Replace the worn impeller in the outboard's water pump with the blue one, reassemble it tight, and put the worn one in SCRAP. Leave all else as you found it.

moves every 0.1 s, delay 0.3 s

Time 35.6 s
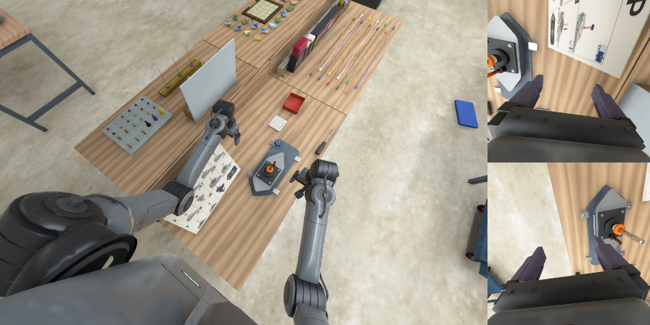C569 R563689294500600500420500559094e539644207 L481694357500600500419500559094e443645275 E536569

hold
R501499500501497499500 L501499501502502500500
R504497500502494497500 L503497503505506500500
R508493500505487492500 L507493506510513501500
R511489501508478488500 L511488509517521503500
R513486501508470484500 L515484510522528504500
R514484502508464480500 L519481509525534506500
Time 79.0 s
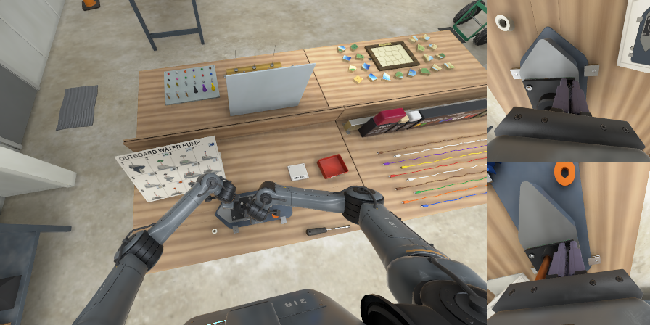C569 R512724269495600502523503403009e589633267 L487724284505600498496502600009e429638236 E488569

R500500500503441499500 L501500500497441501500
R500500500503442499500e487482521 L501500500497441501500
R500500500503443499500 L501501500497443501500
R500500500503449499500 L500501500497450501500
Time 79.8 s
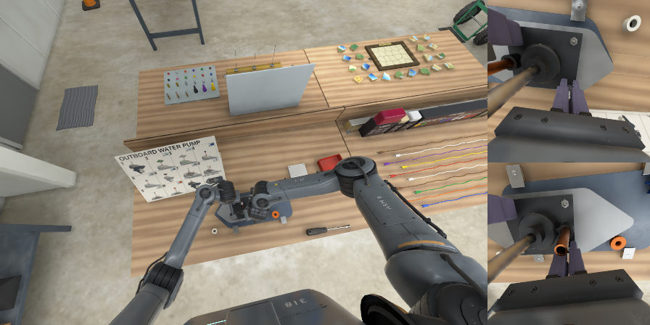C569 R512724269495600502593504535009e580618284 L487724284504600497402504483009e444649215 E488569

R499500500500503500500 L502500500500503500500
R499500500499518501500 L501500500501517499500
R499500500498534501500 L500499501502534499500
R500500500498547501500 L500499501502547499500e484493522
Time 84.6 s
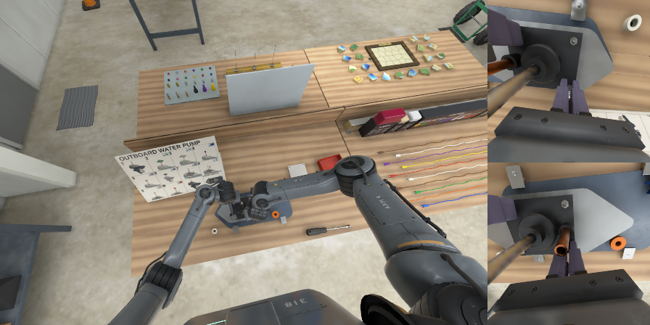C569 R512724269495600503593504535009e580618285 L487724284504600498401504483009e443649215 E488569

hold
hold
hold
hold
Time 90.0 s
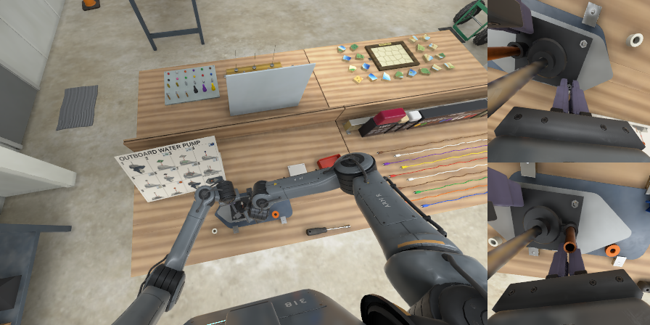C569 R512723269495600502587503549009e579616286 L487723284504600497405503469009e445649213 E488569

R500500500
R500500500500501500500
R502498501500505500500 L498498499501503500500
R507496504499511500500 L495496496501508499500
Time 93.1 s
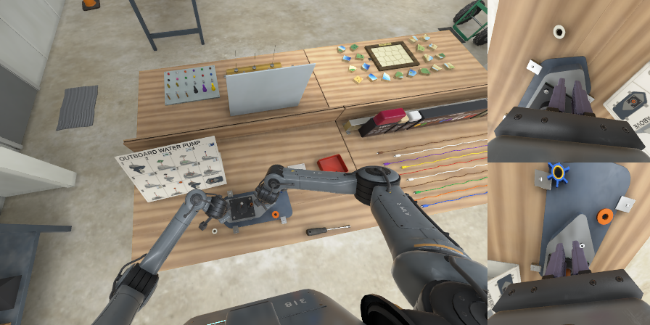C569 R523720285498600501549502413017e593621278 L477720269502600500452501588017e426647214 E488569

R488500505498550500500 L510500495501550500500
R484501500498551501500 L515501500502550500500
R483502497498551500500e486513490 L518502503502550499500
R482503496498550500500 L518502504502550499500
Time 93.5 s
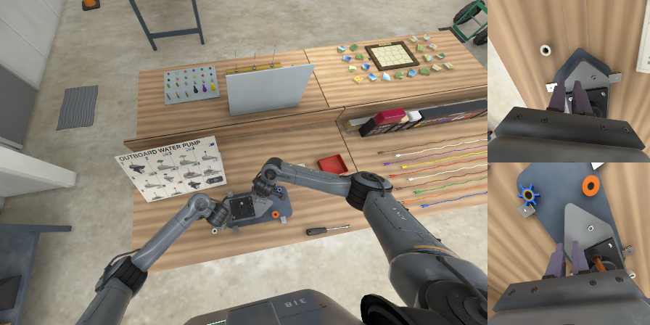C569 R520719290500600499474499404017e590626275 L479719263501600501527499596017e418643219 E488569

R481503497498548500500 L517502504502548500500
R485502497498539500500 L515502503502540500500
R490501497498529500500 L511501502502529500500
R495501499499516500500 L505500501501515500500
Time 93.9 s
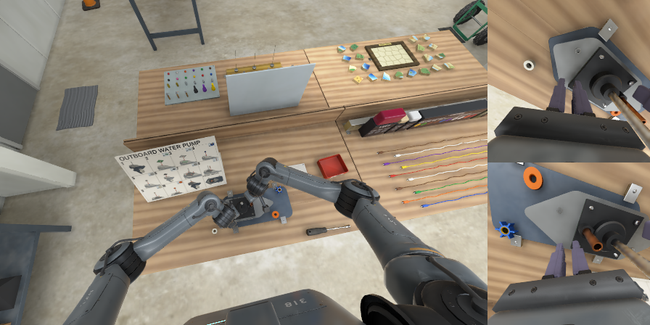C569 R513720289497600497414496449017e584632270 L486720265503600503586496551017e417639228 E488569

L502500500500505500500
hold
hold
hold
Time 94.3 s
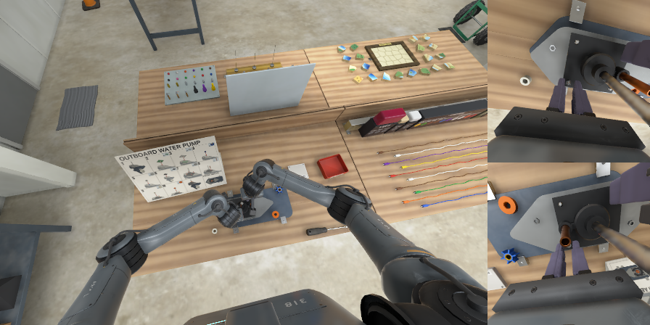C569 R509721288496600496402496483017e580635266 L490721265503600504598496517017e419636235 E488569

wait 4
R500504500 L500505500
R500508500501500499500 L500509500500501500500
R500509499 L500509500
R500507499500500500500 L500507500
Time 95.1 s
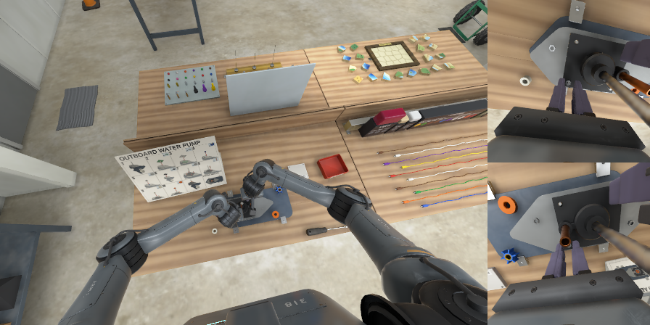C569 R509721288496600496402495482017e580635266 L490721265503600504598496517017e419636235 E488569

L500504500
R500501501
hold
R500500500500500500483 L500500500500500500483
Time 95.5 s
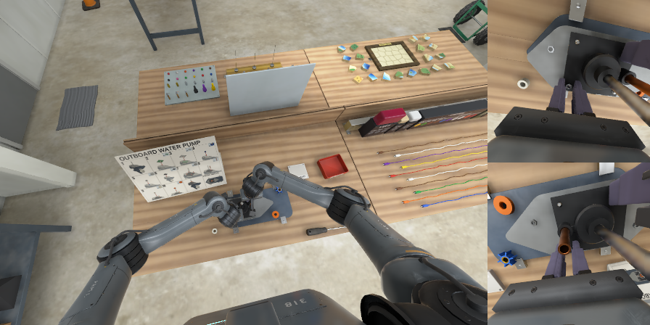C569 R509724288497600496402496482017e579636266 L490725265503600504599496516017e419636235 E488569

hold
hold
hold
hold
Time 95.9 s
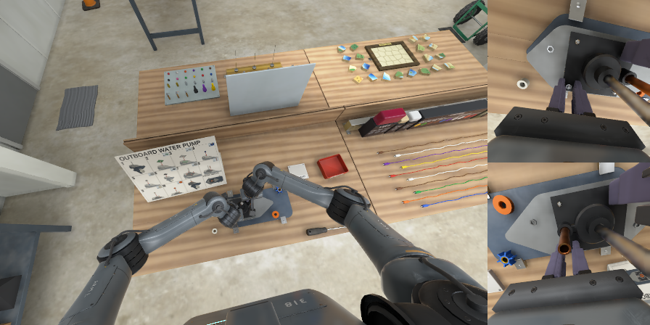C569 R509724288497600496402496482017e579636266 L490725265503600504599496516017e419636235 E488569

hold
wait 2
R500500500500489500500 L500500500500489499500
R500500500501476501500 L500500500499477499500
R500500501501461502500 L500500500499462498500
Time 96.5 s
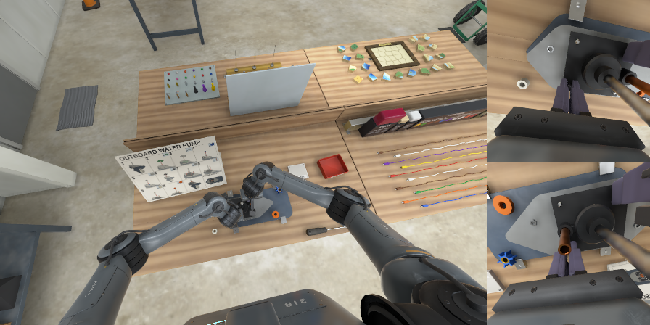C569 R509724288497600496402496482009e579636266 L490725265503600504599496516009e419636235 E488569

R500500501502448503500e502485519 L500500500499450498500
R500500501502442503500 L500500500498445497500
R500500501502441503500 L500500500498444496500e511516466
R500500501502442502500 L501500500498444497500
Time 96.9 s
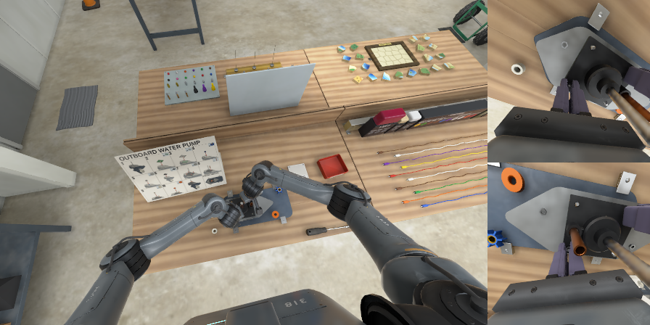C569 R509724288497600496419495441009e579634269 L490725265503600504582495557009e420639230 E488569

R500500500503442503500 L501500500498444497500
R500500500503442503500 L501500500498444497500
R500500500502441503500 L501500500498444497500
R500500500502441502500e493482516 L501500500498444497500
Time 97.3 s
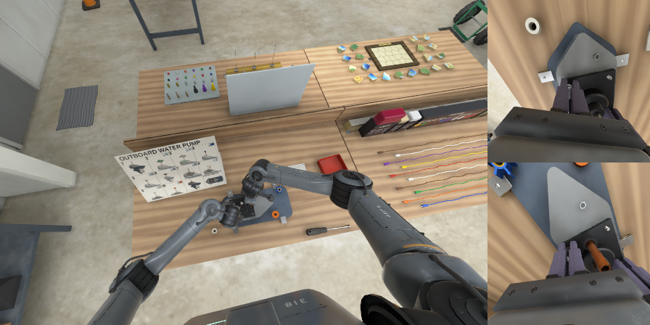C569 R509724288497600496495495400009e579627277 L490725265503600504511495599009e425646216 E488569

R500500500503442503500 L500500500498444497500
R500500500503442503500 L500500500498444497500
R500500500502441502500 L500500500498444497500
R500500500502441502500 L500500500498444497500
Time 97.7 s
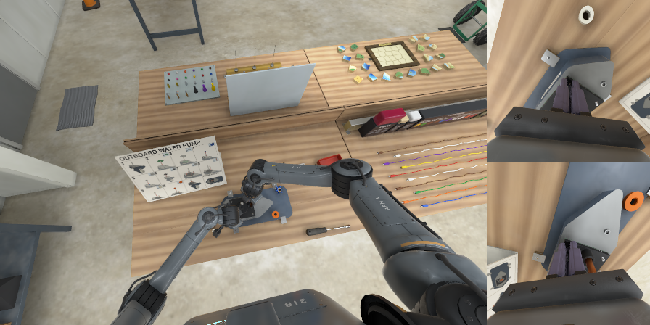C569 R509724288497600496574500433009e577620284 L490725265503600505432499574009e432650202 E488569

R500500500502442503500e489481513 L500500500498444497500
R500500500502442503500 L500500500498443497500
R501500500502441503500 L500500500498443497500
R501500500502441503500 L500500500498444497500
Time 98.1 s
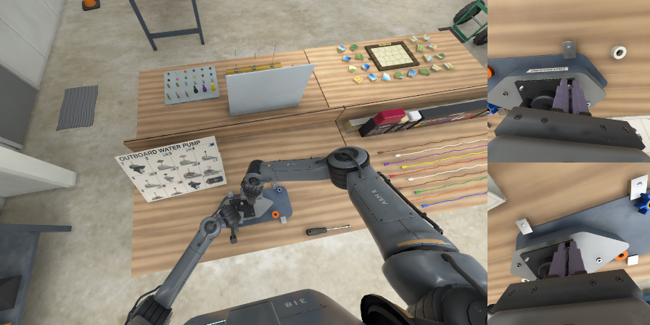C569 R509724288497600496599504516009e573613289 L490725265502600505400503497009e437651193 E488569

R501500500502442502500 L500500500498445497500
R501500501502441502500e486486506 L500500500498444497500
R501500501502444502500e493493503 L500500500499446497500
R501500501502455502500e501500500 L500500500499457498500
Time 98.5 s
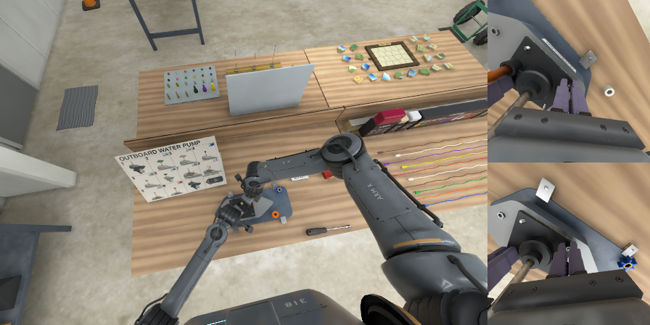C569 R509724288496600495550506587009e567605294 L490725265502600504437505422009e442651188 E488569

R501500501502469501510e506505498 L500500500499471498510
R501500501501484501508 L500500500499485499508
R501500501501494500500 L500500500500494500500
hold
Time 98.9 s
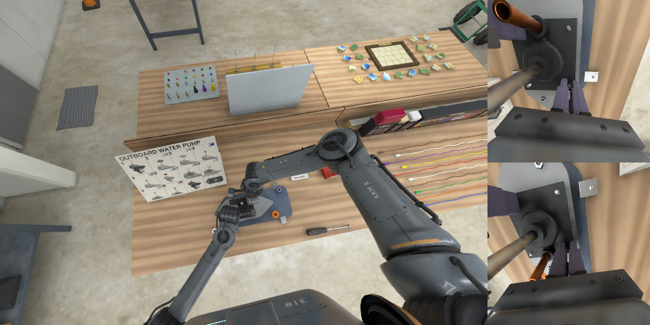C569 R509724288497600495477504597009e563601296 L490725265503600504504504400009e448651185 E488569

R498500499500502500500 L500500500500503500500
R499500500499517500500 L501500500500518500500
R500500500499534499500 L501500501501534501500
R500500500499547498500 L500500500502547502500
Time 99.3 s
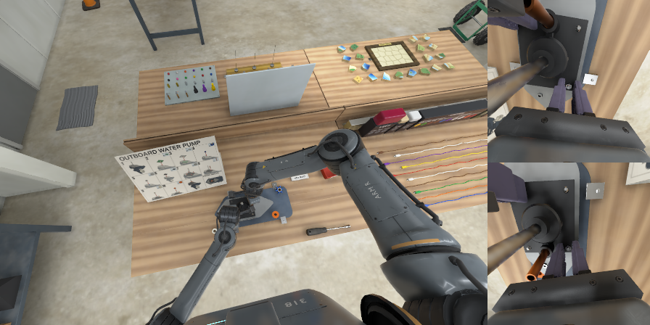C569 R509724288497600496468503595017e564602295 L490725265503600504513504401017e449651185 E488569

R500500500499555498500 L500500500502555502500
R500500500498558498500 L500500500501558502500
R500501500498558498500 L500500501501558502500e487500509
R500501500498558497500 L500500500502558502500
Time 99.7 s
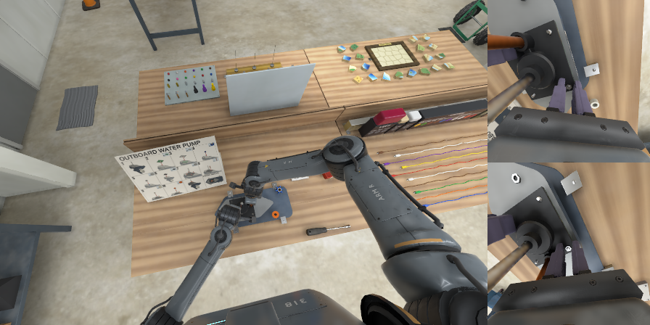C569 R509724288496600496523505597017e568606293 L490725265503600504458505409017e446651186 E488569

R499500500498559497500 L499500500502558502500
R500500500498559498500 L500500499501558502500
R501500500498559498500 L501500500501558502500
R500500500498558497500 L501500500502558502500
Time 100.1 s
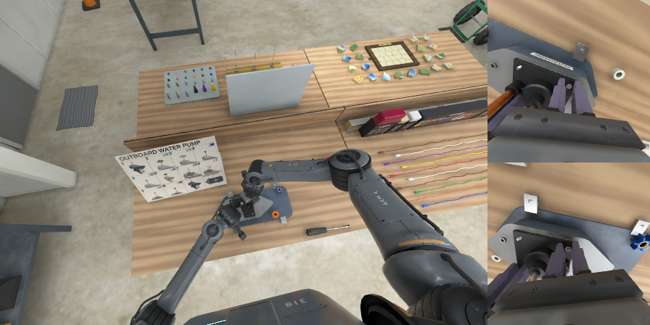C569 R509724288496600496590505544017e574615288 L490725265503600504403504475017e440651190 E488569

R499500500499558497500 L500500500502558502500e487498525
R499500499499558498500 L500500501501558502500
R500500500498558498500e504513486 L500500501501558502500
R500500500498559498500 L501500500502558502500
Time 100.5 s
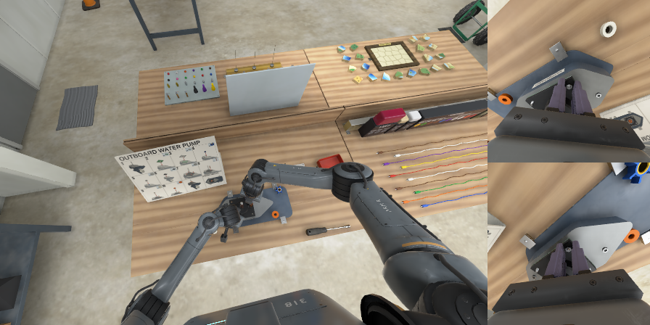C569 R509724288496600496590501457017e578622282 L490725265503600505420500560017e435651196 E488569

R499500500498559497500 L499500500502557503500
R500501499498558497500 L499500500501557503500
R500501500498557498500 L500500500501557502500
R500500500499551498500 L500500500501550502500
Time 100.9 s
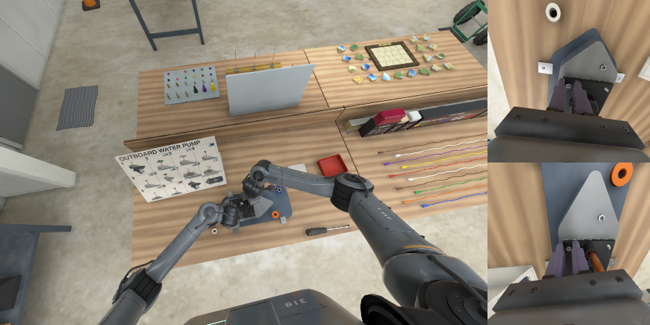C569 R509724288496600496523497403017e580629275 L490725265503600505496495600017e428648210 E488569

R499500500499541498491 L500500499501541502491
R500500500499524499500 L500500499500525501500
R500500500500509500500 L500500500500509500500
R500500500500503500500
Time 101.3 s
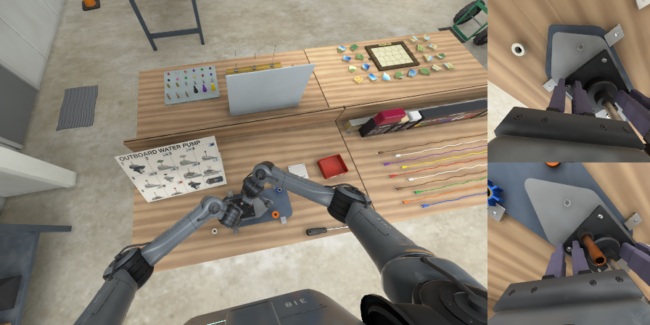C569 R509724288497600496446495416017e580635267 L490725265503600504569495572017e422642224 E488569

R500500500500498500500 L501500500500497499500
R500500500501482501497 L500500500499483499500
R500500500501466501500 L500500500499466499497
R500500500501454502500e500487518 L501500500499453498500
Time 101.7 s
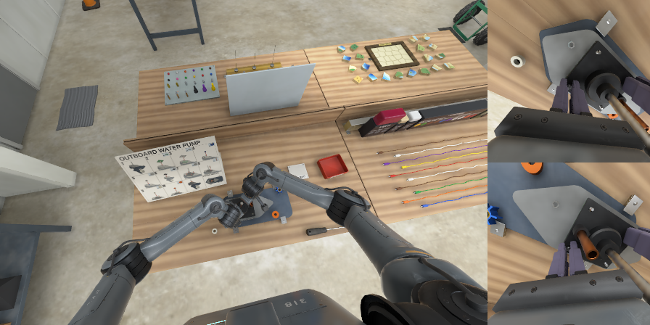C569 R509724288497600496434495425009e579637265 L490725265503600504579495561010e421640228 E488569

R500500500502445502500 L501500500498445497500
R500500500502442502500 L501500500498442497500
R500500500502442502500 L501500500498442497500
R500500500502442503500 L501500500498442497500
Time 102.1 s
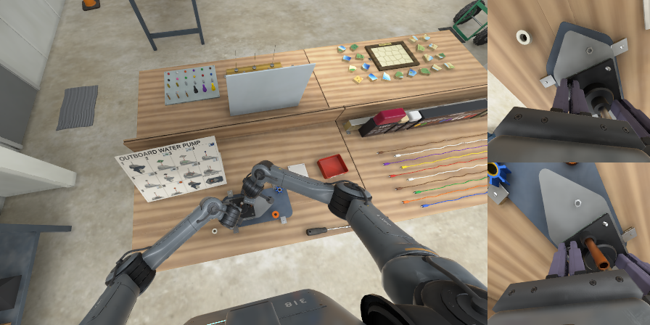C569 R509724288496600496484495401009e580633270 L490725265503600504534495594009e423644221 E488569

R500500500502441503500 L501500500498441497500
R500500500502442503500 L501500500498441497500
R500500501502442503500 L501500500498441497500
R500500501503441503500e493482517 L501500500498442497500
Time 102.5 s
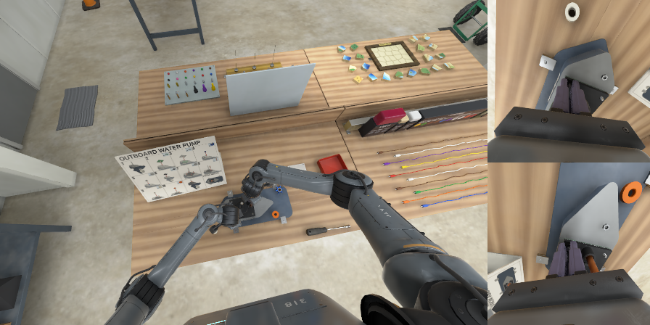C569 R509724288496600496566499425009e579627277 L490725265503600504449498586009e430649206 E488569

R500500501503441503500 L501500500498442497500
R500500501502442502500 L500500500498441497500
R500500501502442502500 L500500501498441497500
R500500501502441503500 L500500501498441497500
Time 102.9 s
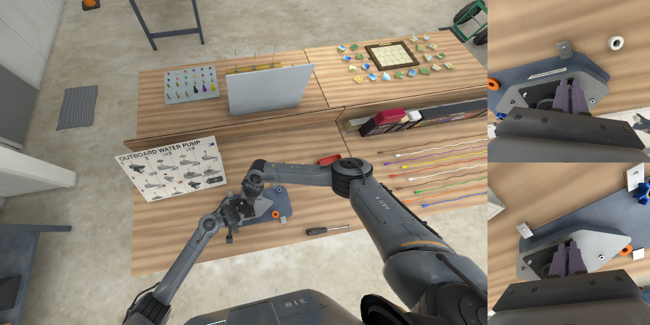C569 R509724288496600496600504505009e577619284 L490724265503600505401502515009e436651195 E488569

R500500501502441503500 L500501500498441496500
R500500501502442503500 L500501500498442496500
R500500501502443503500 L500501500498443497500
R500500501502449502500 L500501500498450498500
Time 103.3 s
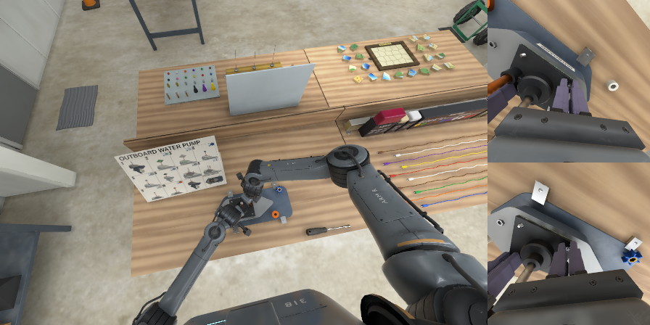C569 R509724288497600495559506581009e572612290 L490724265502600504427505432009e441651189 E488569

R500500501502459502508 L500501500499459498508
R500500501502476501500 L500501500499476499500
R500500501501490500500 L500501500499491499500
L500500500500498500500
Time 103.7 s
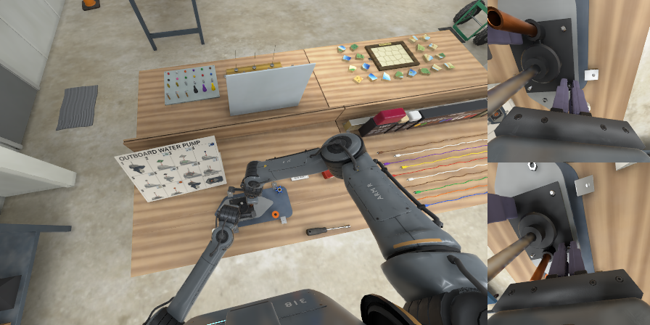C569 R509724288497600495482504598009e567605294 L490724265503600504498504400009e447651185 E488569

L501500500
hold
hold
hold
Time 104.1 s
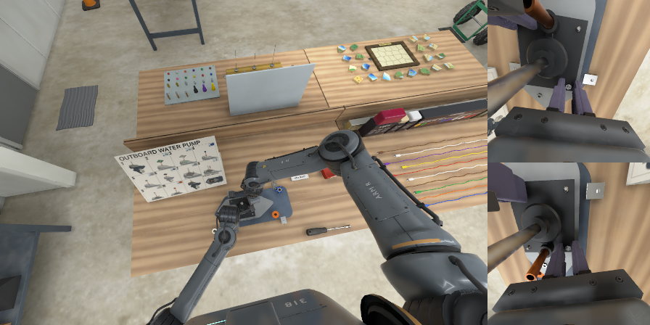C569 R509724288497600496467503594017e565603295 L490724265503600504514503401017e449651185 E488569

hold
R500500500500517500500e504502499 L500500500501517500500
R500501500499535499500 L500500500501536501500
R500501499498547498500 L500500500501548502500
R500500500498555498500 L500500500502555502500
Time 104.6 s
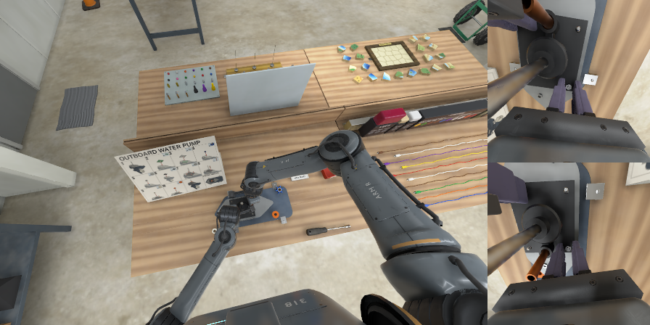C569 R509724288497600496471503596017e565603295 L490725265503600504510504401017e449651185 E488569

R501500500498558498500 L500500500502557502500e485500507
R501501500498558497500 L500500500502557502500
R500500500498559497500 L500500501502558502500
R499500499499559498500 L500500500501558502500
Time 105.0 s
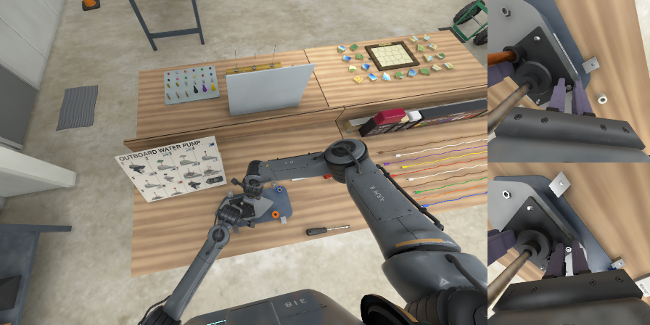C569 R509724288496600495544506590017e570608292 L490725265503600504439505421017e444651186 E488569

R500501500499558498500 L500500500501558502500
R500500500498558498500 L500500500502558502500
R500500500498558497500 L500500500502558502500e488498522
R500500500498558497500 L500500500501558503500
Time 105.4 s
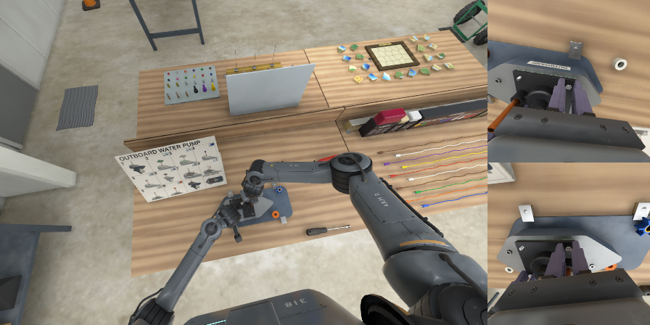C569 R509724288496600496597505522017e575616287 L490725265503600504400503497017e439651191 E488569

R499500500498559498500 L500500501501558502500
R500500500498559498500 L500500500501558502500
R500501500498558497500e502513486 L500500500502558502500
R500500500498558497500 L500500500502558502500
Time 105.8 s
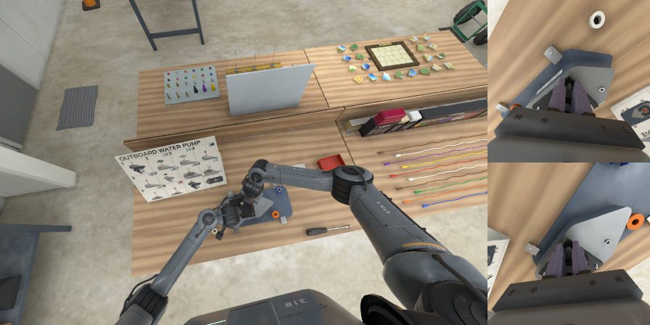C569 R509724288496600496579500438017e578624280 L490725265503600504435499576017e433650200 E488569

R499500500499558497500 L500500500501557503500
R500501500499557498500 L500500499501556503500
R500500500498551498500 L500500500501550502500
R500500500498541498490 L500500500501541501490
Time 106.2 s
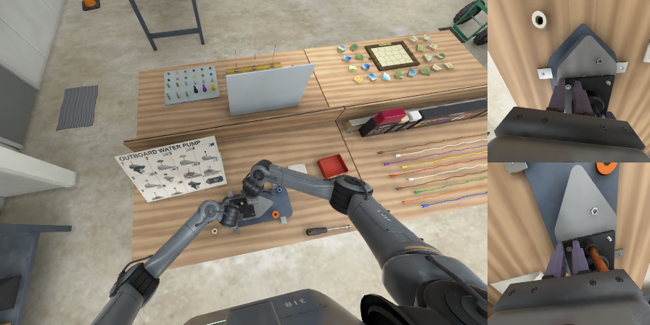C569 R509724288497600496502496400017e580630273 L490725265503600505518495598017e426647214 E488569

R499500500499524499500 L500500500501524500500
R500500499500510500500 L500500500500509500500
L501500500
R500500500500497500500 L500500500500497500500
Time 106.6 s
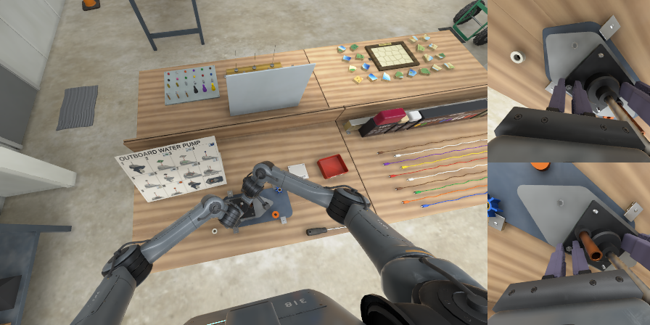C569 R509724288497600496438495422017e579636266 L490725265503600504577495564017e421641226 E488569

R500500500501483501500 L501500500500483499500
R500500500502467501500 L501500500499467498497
R500500500502453502497 L501500500498453498500
R500500500501445502500 L501500500498445497500
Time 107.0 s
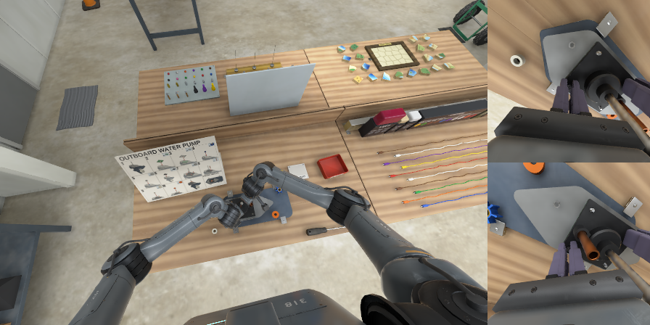C569 R509724288497600496438495422009e579636265 L490725265503600504576495565009e421641227 E488569

R500500500502442502500e498483521 L501500500498442497500
R500500500502442502500 L501500500498441497500
R500500500502442503500 L501500500498441497500
R500500500502442503500 L501500500498441497500
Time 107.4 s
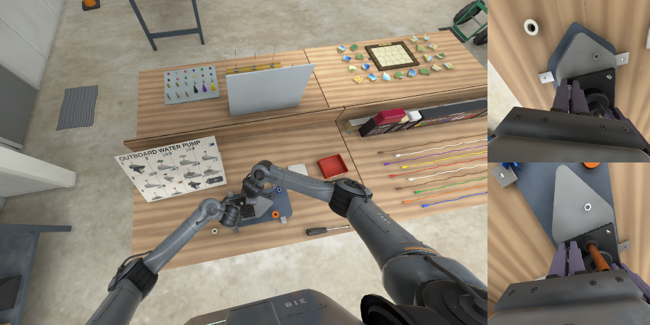C569 R509724288497600496506496400009e580632271 L490725265503600504514495599009e425645217 E488569

R500501500502441503500 L501500501498441497500
R500501500502441502500 L501500501498441497500
R500501500502442502500 L501500501498441497500
R500501500502442503500 L501500501498441497500
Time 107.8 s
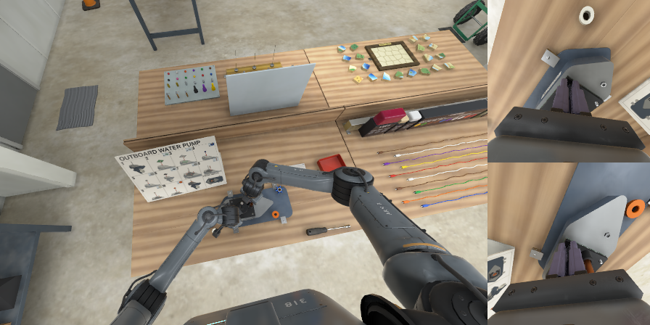C569 R509724288496600496581501442009e579625279 L490725265503600504432499573009e432650203 E488569

R500501500502441503500 L501500501498441497500
R500501500502441503500e490481514 L500500501498441497500
R501501500502442503500 L500500501498441497500
R501501500502442503500 L500500501499441497500
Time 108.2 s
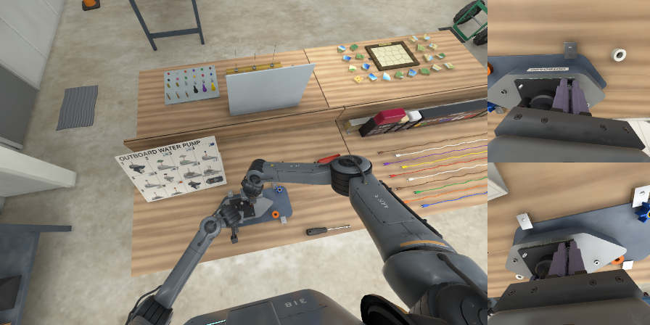C569 R509724288497600495596504526009e576618285 L490725265502600504400503493009e437651193 E488569

R501501500502441503500 L500500501499441497500
R501501501502442502500 L500500501499443497500
R501501501502449502500 L500500500499450497500
R501501501502459502508 L500500500499459497508e511500496
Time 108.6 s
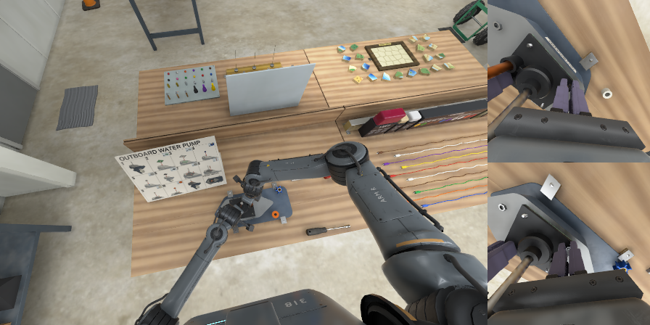C569 R509724288496600495540506591009e571610291 L490725265502600504443505418009e442651188 E488569

R501501501502476501500 L500501500499476498500
R501501501501491500500 L500501500500491499500
L500500500500498500500
R501501501500503499500 L501499500500503500500
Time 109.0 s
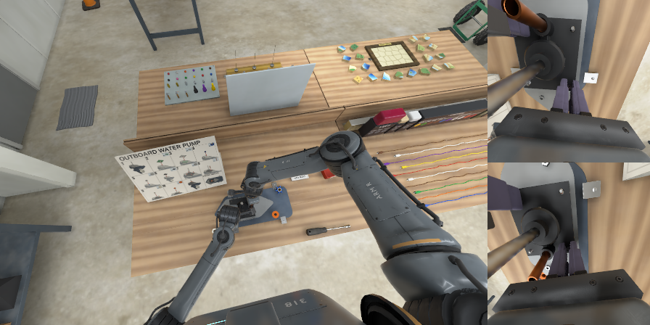C569 R509724288496600495472503596009e566603295 L490725265503600504510504401009e448651185 E488569

R499499500500517499500 L501500500501517501500
R498499500499533499500 L500500500501533501500
R499500499498547498500 L500500500501547502500
R500501500498555498500 L500500500502555502500
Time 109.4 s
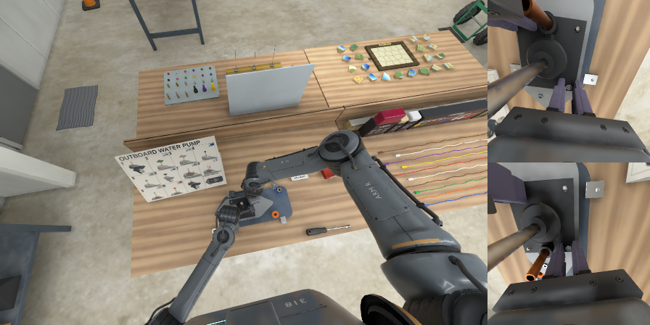C569 R509724288497600496472503596017e565603295 L490725265503600504509504400017e448651185 E488569

R500501500499558498500 L500500500502558502500
R501500500499559497500 L500500500502558502500
R500500500498559497500 L500500500501558502500
R499500500498558498500e509515489 L499500500501558502500
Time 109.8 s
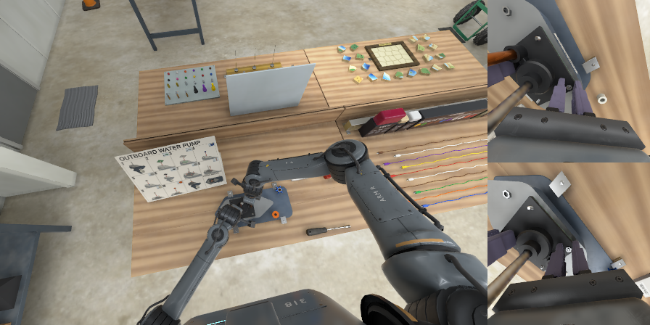C569 R509724288496600495544506590017e570609292 L490725265503600504440505420017e443651186 E488569

R500500500498558498500 L500500500502558502500e488500517
R500500500498558498500 L500500501502558502500
R500500500498558497500 L500500500502558502500
R500500500498559497500 L501500499501558502500
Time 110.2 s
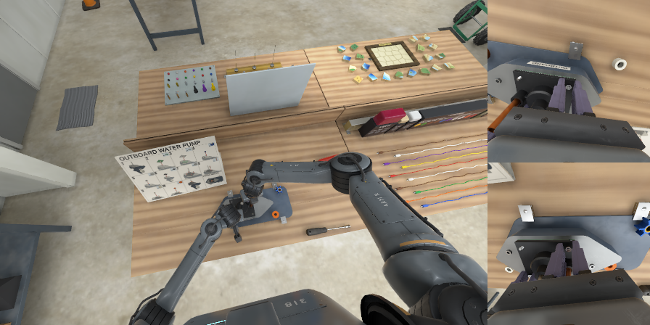C569 R509724288496600496597505522017e575616287 L490725265503600504400503497017e439651190 E488569

R500501500499559497500 L500501500501558503500
R500501500499558497500 L500501501502558503500
R499500500498558498500 L500500500502558502500
R499500500498559498500 L500500499501558502500
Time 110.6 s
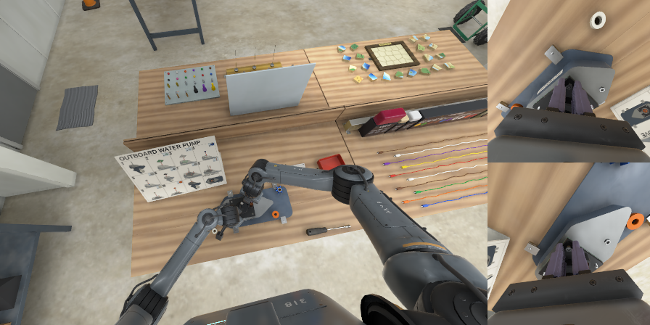C569 R509724288496600496579500438017e578624280 L490724265503600504435499576017e433650200 E488569

R501500500498559498500 L500500500501558502500
R500500500498557498500e500512485 L500500501501556502500
R500500499499550498500 L500500500501550502500
R499500500499541498490 L500500500501541502490
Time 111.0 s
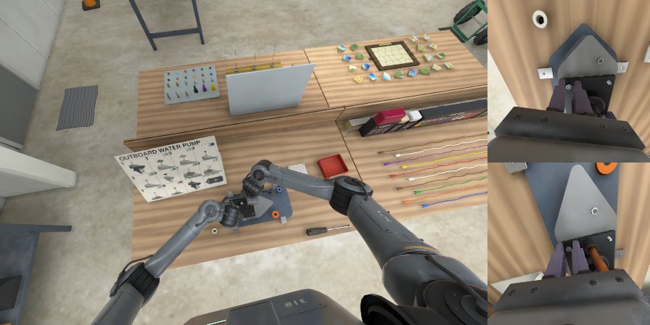C569 R509724288496600496501496400017e580631273 L490724265504600505518495598017e426647214 E488569

R500500499499525499500 L500500499501524501500
R500500500500510499500 L500500500500509500500
R500500500500502500500
hold
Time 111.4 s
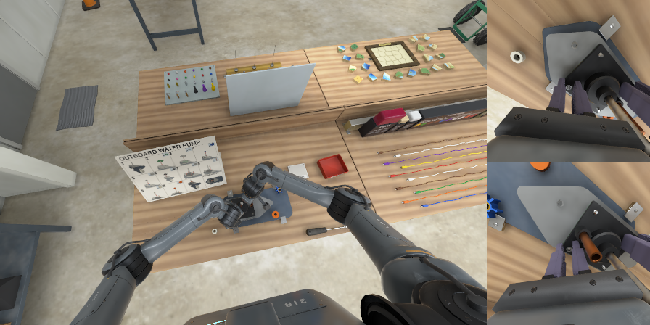C569 R509724288497600496437495422017e580636266 L490725265503600504577495564017e421641227 E488569

hold
hold
R500500500500500500497 L500500500500500500497
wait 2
R500500500500483500500 L500500500500483499500
